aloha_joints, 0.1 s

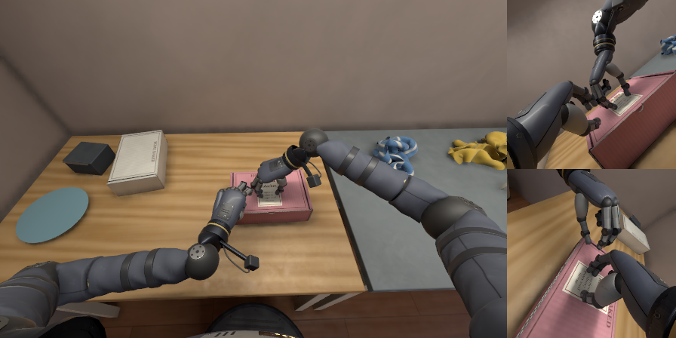R joints 57 29 -68 90 87 -67 -47, 490 -27 93, 0 0 -100, -12 99 0, 38, tips 16 20 124, 24 73 125, 6 73 125, -10 40 66, -22 39 59. L joints 23 40 -76 128 -46 -64 81, 442 46 124, 66 -19 -73, -70 21 -69, 23, tips 15 -28 124, 24 -65 125, 6 -66 125, -10 -40 66, -21 -40 59. Torso joints 734. Base. Head 3 50. Camera 126 5 641, 64 3 -77, 5 -100 0
[0.408, 0.699, -1.328, 2.237, -0.797, -1.123, 1.416, 0.23, 0.015, -0.028, 0.124, 0.024, -0.065, 0.125, 0.006, -0.066, 0.125, -0.010, -0.040, 0.066, -0.021, -0.040, 0.059, 0.987, 0.512, -1.186, 1.575, 1.524, -1.166, -0.823, 0.40, 0.016, 0.020, 0.124, 0.024, 0.073, 0.125, 0.006, 0.073, 0.125, -0.010, 0.040, 0.066, -0.022, 0.039, 0.059, 0.734, 0.000, 0.000, 0.000, 0.053, 0.874]

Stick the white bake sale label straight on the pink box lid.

[0.429, 0.922, -1.305, 2.244, -0.858, -0.896, 1.615, 0.24, 0.015, -0.028, 0.124, 0.024, -0.065, 0.125, 0.006, -0.065, 0.125, -0.010, -0.040, 0.065, -0.021, -0.040, 0.059, 0.984, 0.510, -1.190, 1.568, 1.523, -1.167, -0.826, 0.40, 0.015, 0.020, 0.124, 0.024, 0.073, 0.125, 0.006, 0.074, 0.125, -0.010, 0.040, 0.066, -0.021, 0.039, 0.059, 0.733, 0.000, 0.000, 0.000, 0.052, 0.874]
